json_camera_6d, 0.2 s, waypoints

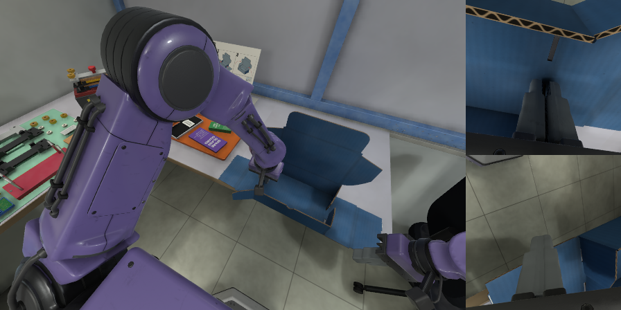R 318 253 480, -41 40 82, -75 -66 -5, 0. L 112 81 667, 13 46 88, -88 -35 31, 7. Base. Camera 576, 0 -67 -75
{"right": {"position": [0.318, 0.253, 0.480], "rotation": [-0.517, 0.641, -0.568, -0.754, -0.655, -0.054], "gripper": 0.000}, "left": {"position": [0.112, 0.081, 0.667], "rotation": [-0.456, 0.813, -0.362, -0.881, -0.355, 0.313], "gripper": 0.007}, "base": [0.000, 0.000, 0.000]}

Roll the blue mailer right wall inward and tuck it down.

{"right": {"position": [0.380, 0.274, 0.475], "rotation": [-0.517, 0.635, -0.574, -0.753, -0.656, -0.047], "gripper": 0.000}, "left": {"position": [0.112, 0.086, 0.674], "rotation": [-0.458, 0.805, -0.377, -0.881, -0.355, 0.313], "gripper": 0.006}, "base": [0.000, 0.000, 0.000]}
